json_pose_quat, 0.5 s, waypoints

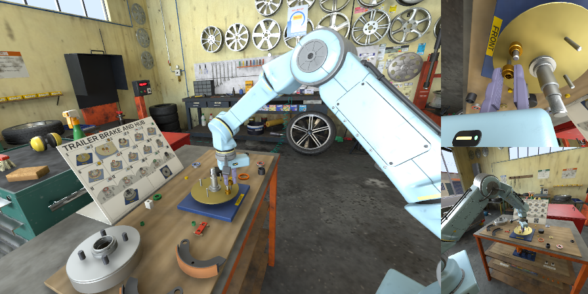R 623 10 89, -2 1 -100, 43 90 0, 18. Base. Camera 137 382 451, 76 -55 -36, -61 -79 -8
{"arm": {"position": [0.623, 0.010, 0.089], "rotation": [0.014, -0.220, -0.975, -0.004], "gripper": 0.018}, "base": [0.000, 0.000, 0.000]}

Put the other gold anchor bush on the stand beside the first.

{"arm": {"position": [0.623, 0.010, 0.071], "rotation": [0.013, -0.220, -0.975, -0.004], "gripper": 0.008}}
